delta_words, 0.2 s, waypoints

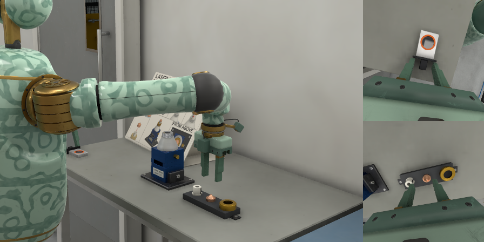R 93 534 1424, 0 100 0, 64 0 -77, 45. L -411 606 1901, 25 93 -28, -74 -1 -67, 45. Base. Camera 626, 0 25 97, 100 -1 0

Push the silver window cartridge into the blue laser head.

R right 0 L down 4 tipaway 0 B500500500
